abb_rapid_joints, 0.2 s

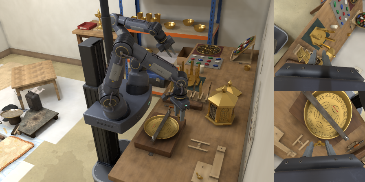R joints -32 29 -21 103 -12 55 -29, 439 -132 131, 1 -1 -100, -77 64 -1, 40. L joints -7 -41 2 136 -43 68 -36, 240 334 255, 40 33 -86, 67 53 52, 19. Torso joints 493. Base. Camera 726 -1137 971, -39 74 -54, 90 43 -6
T_ROB_R: MoveAbsJ [-32.2,28.5,-20.6,103.1,-12.5,55.1,-29.1], vmax, fine, tool0;
T_ROB_R: g_MoveTo 40.2;
T_ROB_L: MoveAbsJ [-6.9,-40.5,2.5,135.6,-43.1,68.4,-36.2], vmax, fine, tool0;
T_ROB_L: g_MoveTo 19.3;
Set_torso [492.8];
Set_base [0.0,0.0,0.0];

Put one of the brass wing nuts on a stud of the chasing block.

T_ROB_R: MoveAbsJ [-39.9,26.3,-19.8,108.4,-12.1,54.7,-18.0], vmax, fine, tool0;
T_ROB_R: g_MoveTo 30.5;
T_ROB_L: MoveAbsJ [-7.0,-40.6,2.4,135.6,-43.1,68.4,-36.3], vmax, fine, tool0;
